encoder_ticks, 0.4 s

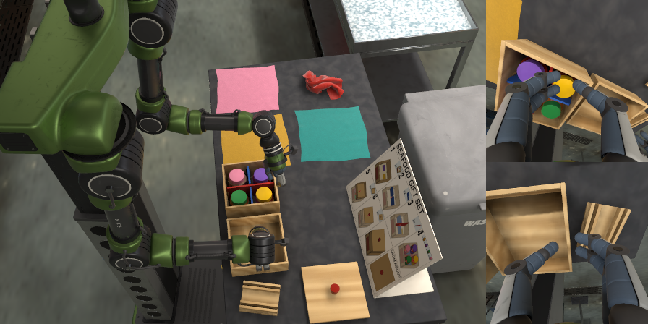R joints -7 -15 98 40 -86 85, 344 -115 113, 0 0 -100, 16 -99 0, 25, tips 0 -22 145, 12 20 147, -12 20 147. L joints 0 -17 106 36 -70 113, 381 162 144, 0 1 -100, 50 -86 0, 18, tips 0 17 144, 12 -18 146, -12 -18 146. Torso joints 842. Base. Camera 429 -766 1566, -9 57 -81, 100 7 -7
1964,1881,3168,2506,1065,3010,25,0,-22,145,12,20,147,-12,20,147,2051,1850,3253,2458,1252,3333,18,0,17,144,12,-18,146,-12,-18,146,842,0,0,2048

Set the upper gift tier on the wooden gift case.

1964,1877,3126,2509,1102,2979,26,0,-22,146,12,21,147,-12,21,147,1979,1926,3171,2474,1219,3277,26,0,22,146,12,-21,147,-12,-21,147,842,0,0,2048
